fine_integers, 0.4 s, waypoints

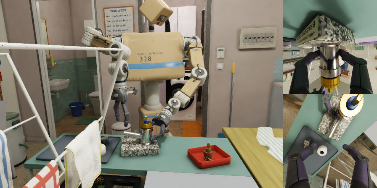R 470 -265 151, 0 0 -100, 95 30 0, 72, tips 0 -44 146, 0 44 146. L 479 -150 60, 53 -73 -43, 81 59 0, 44, tips 0 29 145, 0 -31 146. Base. Camera 1307 -333 448, -96 19 -21, 20 98 -3
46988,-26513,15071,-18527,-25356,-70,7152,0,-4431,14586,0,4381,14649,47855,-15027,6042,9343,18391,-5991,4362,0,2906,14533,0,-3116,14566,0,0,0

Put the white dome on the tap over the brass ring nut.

45883,-37204,7198,-13310,-28467,30,7207,0,-4432,14589,0,4419,14649,48018,-14769,5657,9319,18469,-5897,2877,0,-310,13167,0,1492,12398,-8,-15,-6
